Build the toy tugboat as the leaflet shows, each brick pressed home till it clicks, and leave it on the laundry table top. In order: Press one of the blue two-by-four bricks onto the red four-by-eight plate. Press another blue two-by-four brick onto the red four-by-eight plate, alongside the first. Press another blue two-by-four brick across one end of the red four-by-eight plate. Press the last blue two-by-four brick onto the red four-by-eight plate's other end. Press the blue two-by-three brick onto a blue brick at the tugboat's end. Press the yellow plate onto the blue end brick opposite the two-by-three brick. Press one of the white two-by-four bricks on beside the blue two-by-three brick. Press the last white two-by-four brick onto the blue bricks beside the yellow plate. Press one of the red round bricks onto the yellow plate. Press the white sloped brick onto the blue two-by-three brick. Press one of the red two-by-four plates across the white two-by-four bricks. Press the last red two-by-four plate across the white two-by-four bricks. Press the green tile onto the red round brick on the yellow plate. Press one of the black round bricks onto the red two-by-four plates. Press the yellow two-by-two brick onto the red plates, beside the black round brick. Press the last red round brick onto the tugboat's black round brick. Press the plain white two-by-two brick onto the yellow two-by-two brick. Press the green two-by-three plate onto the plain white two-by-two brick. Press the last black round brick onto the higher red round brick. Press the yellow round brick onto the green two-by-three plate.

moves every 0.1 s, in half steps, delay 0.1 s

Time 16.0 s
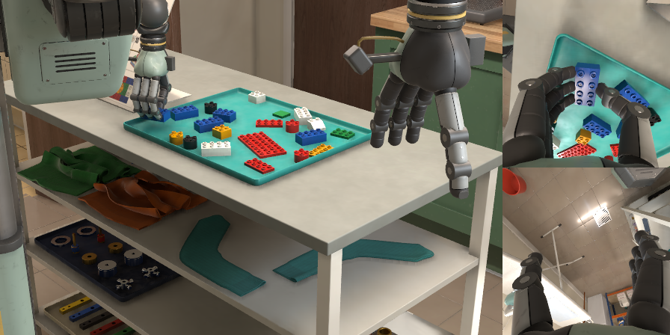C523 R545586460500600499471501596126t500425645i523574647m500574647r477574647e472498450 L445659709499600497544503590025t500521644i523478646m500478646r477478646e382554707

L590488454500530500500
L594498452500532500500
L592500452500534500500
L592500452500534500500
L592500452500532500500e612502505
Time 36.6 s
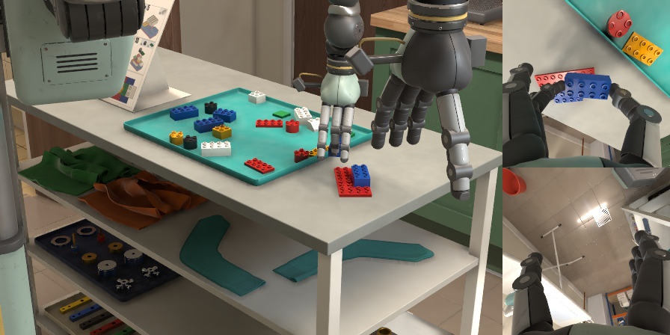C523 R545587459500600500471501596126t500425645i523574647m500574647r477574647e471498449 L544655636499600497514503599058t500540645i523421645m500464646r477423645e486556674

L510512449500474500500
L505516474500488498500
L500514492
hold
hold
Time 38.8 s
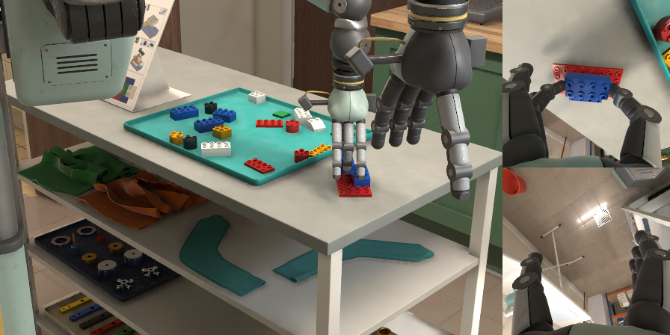C523 R545587459500600500471501596126t500425645i523574647m500574647r477574647e471498450 L545659629499600496501504600058t500540645i523421645m500464646r477423645e489559670

L496510500
L496512502
L498510500
L498510500
L498508500
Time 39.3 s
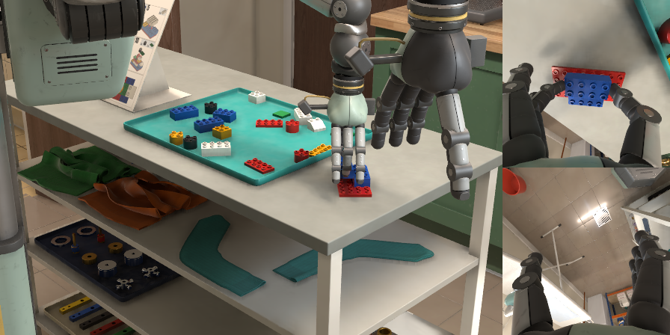C523 R545587459500600500471501596126t500425645i523574647m500574647r477574647e471498450 L545662628499600495502505600058t500540645i523421645m500464646r477423645e489561669

L498508502
L498508502
L498508502
L498508502
L498508500
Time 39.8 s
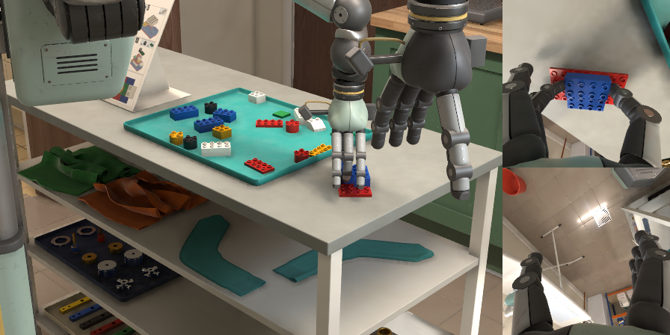C523 R545587459500600500471501596126t500425645i523574647m500574647r477574647e471498450 L545664628499600495502505600058t500540645i523421645m500464646r477423645e489563669

L496506500
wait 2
Lt500493499m500511498
Lt500501500m500501500
L498500502m500499500
L498492502
L496480502
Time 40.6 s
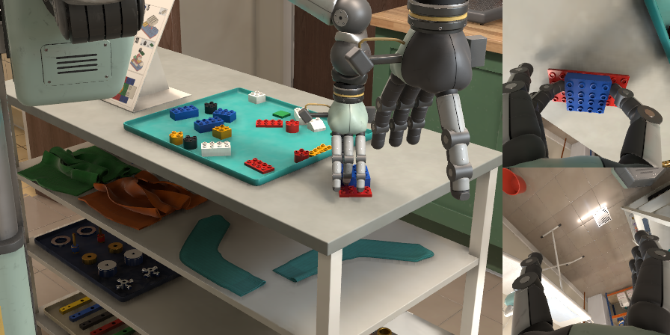C523 R545587459500600500471501596126t500425645i523574647m500574647r477574647e471498450 L545665628499600495502505600061t500542645i523421645m500463646r477423645e489563669

L496468500504500500500
L498466500506498500500t500513500i500478486m500502500r500476485
L500468500506498498500t500508500m500508499r500477486e510470490
L498480502t500501500i500488492m500509499r500487492
L498492502502500500500t500491500i500501500m500514497r500503502
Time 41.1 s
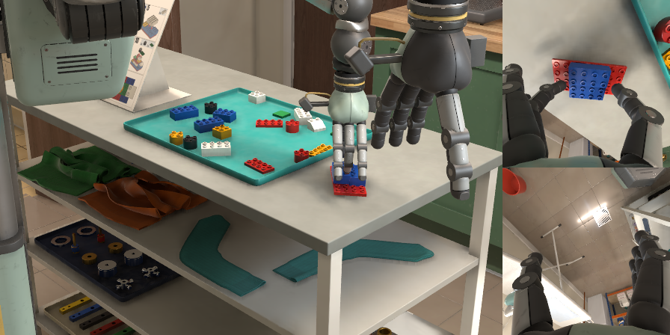C523 R545587459500600500471501596126t500425645i523574647m500574647r477574647e471498449 L545658629500600499501501600065t500549645i523403634m500467646r477403634e490557668

Lt500497500i500495495m500487501r500495495
Li500493494r500493494
L496498500t500502499
hold
hold
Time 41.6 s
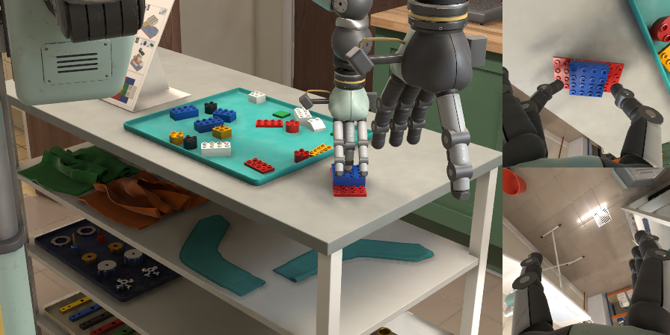C523 R545587460500600500471501596126t500425645i523574647m500574647r477574647e471498449 L545658628500600499501501600071t500546645i523398629m500457647r477398630e490557668

Lt500480500i500499499m500515500r500498499
Lt500479502m500511502
Lt500480502i500499499m500511502
Lt500480500m500511501
Lt500482498m500513500r500498498
